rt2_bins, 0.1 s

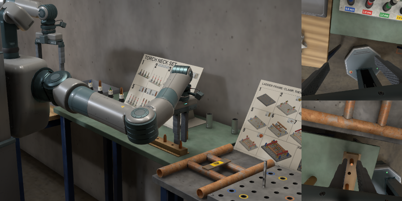R 319 -621 59, 0 0 -100, -97 25 1, 26. L 384 119 241, 0 0 -100, 0 -100 0, 128. Base. Camera -1234 -1517 757, 80 53 -29, 55 -83 -1

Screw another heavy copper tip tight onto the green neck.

0 128 128 127 128 128 128 203 128 128 128 128 128 128 0 128 128 128
